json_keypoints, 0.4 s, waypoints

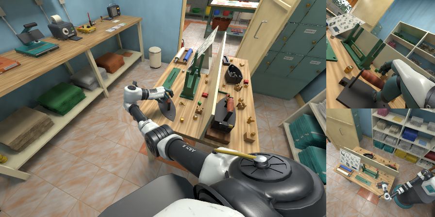R 547 -326 81, -12 -56 -82, -17 -80 57, 56, tips 15 11 125, 23 82 126, 6 82 125, -10 40 66, -21 39 60. Base. Head -29 47. Camera 78 -41 613, 57 -32 -75, -48 -88 1
{"arm": {"points": [560.9, -258.1, 178.8, 553.2, -295.2, 58.8, 540.1, -355.8, 102.4], "thumb": [15.2, 11.3, 124.7], "index": [23.3, 81.8, 125.7], "middle": [6.4, 82.4, 125.4], "ring": [-9.7, 40.0, 65.9], "little": [-21.1, 39.5, 59.8]}, "base": [0.0, 0.0, 0.000], "head": [-0.498, 0.822]}

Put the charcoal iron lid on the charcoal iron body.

{"arm": {"points": [560.0, -263.8, 170.7, 552.4, -301.1, 50.8, 539.4, -361.5, 94.2], "thumb": [15.2, 11.4, 124.7], "index": [23.8, 81.5, 126.3], "middle": [6.6, 82.4, 125.0], "ring": [-9.8, 40.7, 65.1], "little": [-20.9, 39.5, 59.9]}, "base": [0.1, 0.0, 0.000]}
